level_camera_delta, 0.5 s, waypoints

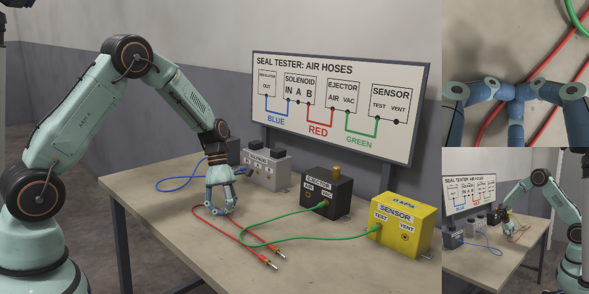R 12 533 951, 15 91 -39, -64 -21 -74, 0, tips 0 -8 134, 6 4 134, -8 5 135. Base. Camera 1388, 0 32 95, 100 0 0

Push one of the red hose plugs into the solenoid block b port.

R471501557501478501499t500510494i490493492m512493491 B500500500
